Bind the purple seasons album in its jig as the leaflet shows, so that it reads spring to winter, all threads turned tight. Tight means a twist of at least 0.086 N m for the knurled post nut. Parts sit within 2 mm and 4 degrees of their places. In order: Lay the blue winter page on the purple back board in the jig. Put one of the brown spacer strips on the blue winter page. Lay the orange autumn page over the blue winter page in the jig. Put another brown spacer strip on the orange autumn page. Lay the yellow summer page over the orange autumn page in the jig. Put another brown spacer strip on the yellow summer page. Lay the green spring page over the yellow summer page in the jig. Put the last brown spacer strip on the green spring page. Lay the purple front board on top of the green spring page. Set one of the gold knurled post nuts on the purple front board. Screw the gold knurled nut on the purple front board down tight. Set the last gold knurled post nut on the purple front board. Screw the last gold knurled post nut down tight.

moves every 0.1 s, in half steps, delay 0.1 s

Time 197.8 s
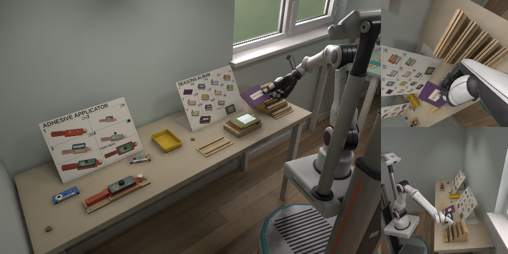C533 R600693626412516455496592540000t519557676i529574678m506575677r486561579l469559572e660609545

R481554467473500475500
R485548470475500477500t507538482
R486542472476500480500
R489532479483500486500
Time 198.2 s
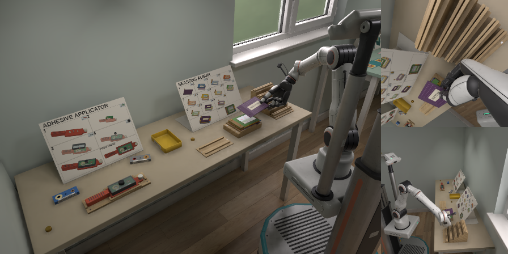C533 R596705619415521452512597520000t519557676i529574678m506575677r486561579l469559572e657610549

R493520486490500489500
R498508491495500495500
R501502496
R500500498
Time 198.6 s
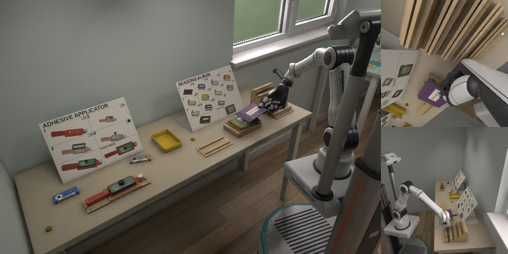C533 R595709616416523451519597513000t519557676i529574678m506575677r486561579l469559572e656611550

hold
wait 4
R502498499
R504498499
hold
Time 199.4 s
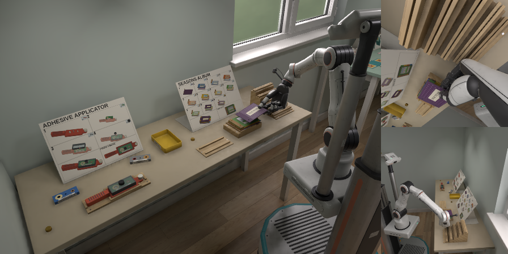C533 R595709616416523451519597513000t519557676i529574678m506575677r486561579l469559572e656611550

hold
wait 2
Rt506538482i499478490m501484491
hold
hold
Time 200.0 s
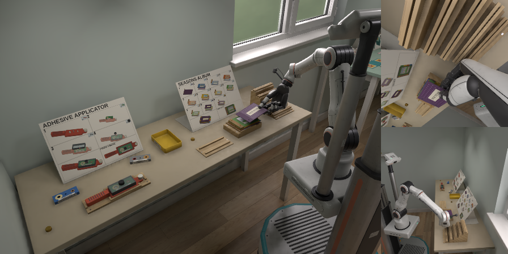C533 R595709616416523451518597513000t520556676i538571678m507576677r486561579l469559572e656611550

R488496491499502498500i490485493
R474494481499502496500
R465494473499502494500i490483492m500482490
R464492471499504494500
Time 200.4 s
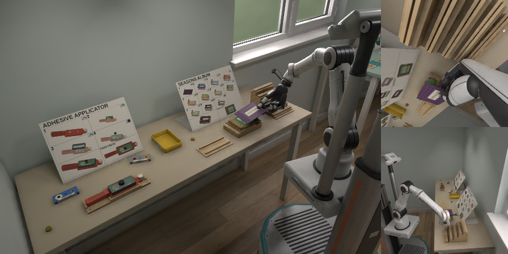C533 R591709614416524451521597512000t519557676i536572678m507576677r486561579l469559572e654610547

R465492473499504496500
R471494477501504496500t508539482i492481491m497482491
R479500485
R487506487
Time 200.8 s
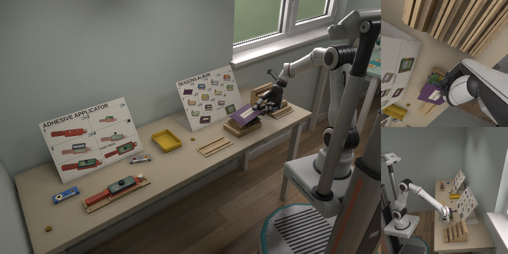C533 R585707610415528454525596512000t518557676i532573678m508576677r486561579l469559572e653608542

R487510485
R487510485
R487512485
R486512482
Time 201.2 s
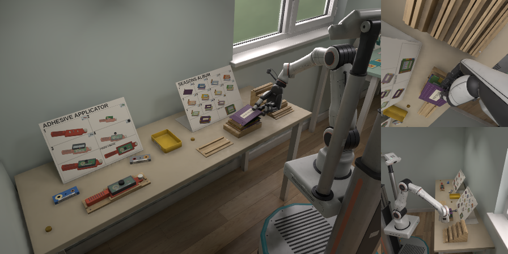C533 R585708610415528455525596512000t517557676i530573678m506575677r486561579l469559572e653608543

R486512482
R484512482
hold
R482506479499498498500
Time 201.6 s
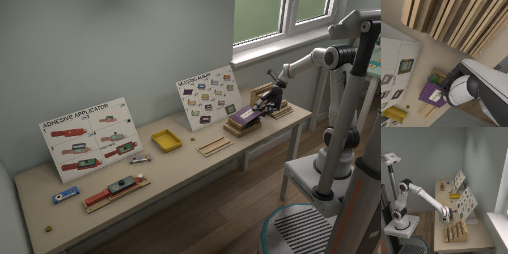C533 R585709611415528455525596512000t517557676i530573678m506575677r486561579l469559572e653608543

R482504479501498496500
R480504479501500496500
hold
hold
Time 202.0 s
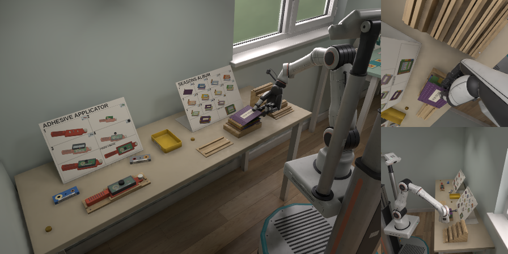C533 R585709610416530455527595514000t517557676i530573678m506575677r486561579l469559572e653608542

hold
R487506485
R492504490
R499500496
R504496501500500500500
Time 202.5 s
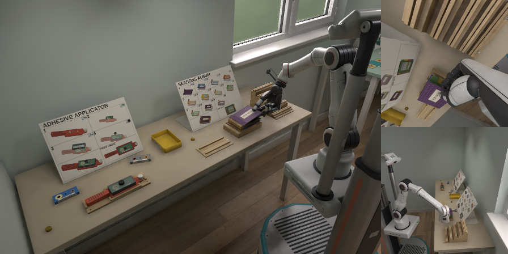C533 R585709611416530455527595513000t517557676i530573678m506576677r486561579l469559572e653608542

R511492507
R518488510498500500500
R523492514496502499500
R523498516494502501500
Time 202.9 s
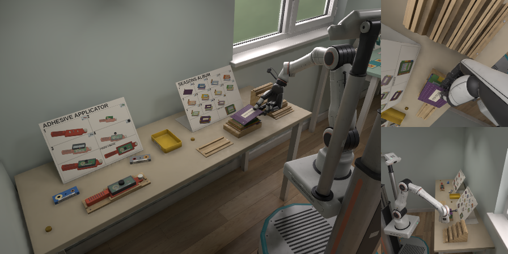C533 R588708612416530455528595512000t517557676i530574678m506576677r486561579l469559572e654608543

R521502513493500502500
R518502510495500503500
R511500507
R504500501498500500500
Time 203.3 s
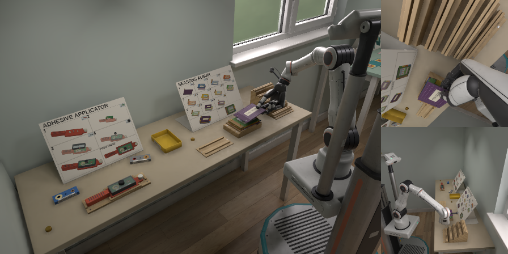C533 R592708615415527454527596508000t517557676i530574678m506576677r486561579l469559572e654610547

hold
hold
R502498499
hold
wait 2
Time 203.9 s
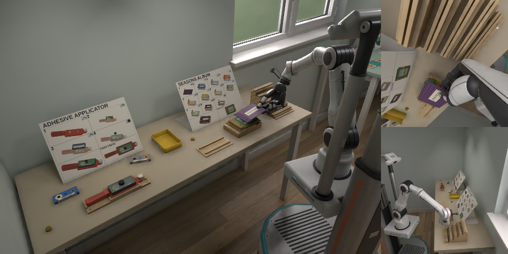C533 R592708616416528454527596507000t517557676i530574678m506576677r486561579l469559572e654610548

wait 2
R486494488
R472492479502500500500
R467492474
R469494476502500500500
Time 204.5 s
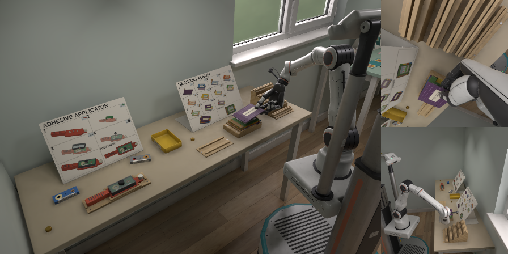C533 R587707612416528454527596508000t517557676i530574678m506576677r486561579l469559572e653609545

R474496479
R479498483
R488498489
hold
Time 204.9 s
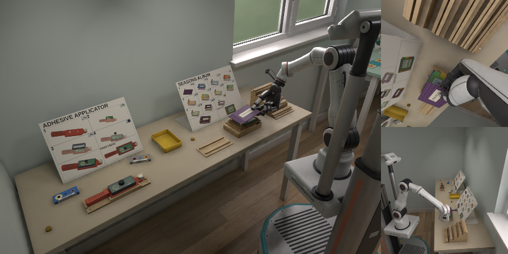C533 R582707609416528454527596509000t517557676i530574678m506576677r486561579l469559572e652608542

hold
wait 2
R500504498500498498500
R500510498
R499510498502500499500
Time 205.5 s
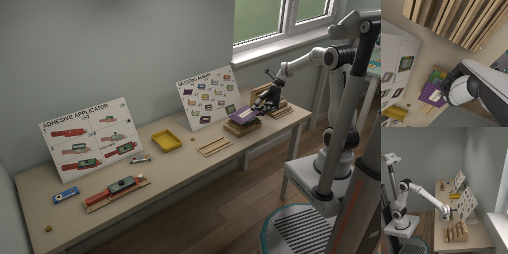C533 R582708609416529454528596509000t517557676i530574678m506576677r486561579l469559572e652608543

R499506496
R501504496500500500500t509538483m501482490
R502504499
R502504500
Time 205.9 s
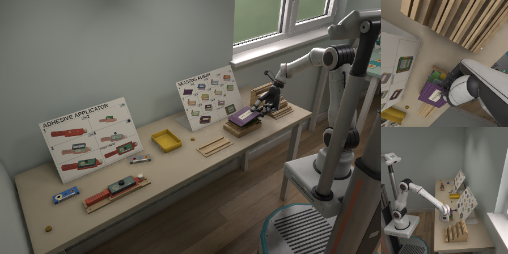C533 R582710608416529454528595509000t517557676i530574678m505576677r486561579l469559572e652608543

R500504498
R500502498502500499500
hold
R500500498503500497500
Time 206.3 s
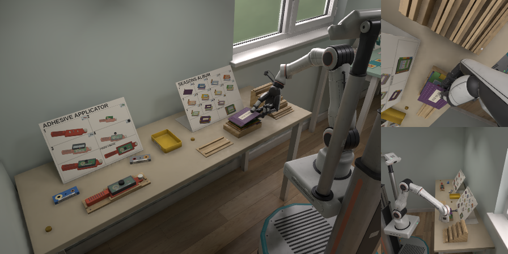C533 R582710609416530454529595510000t517557676i529574678m504575677r486561579l469559572e652608543

R500498498
hold
R500500498500500498500
hold
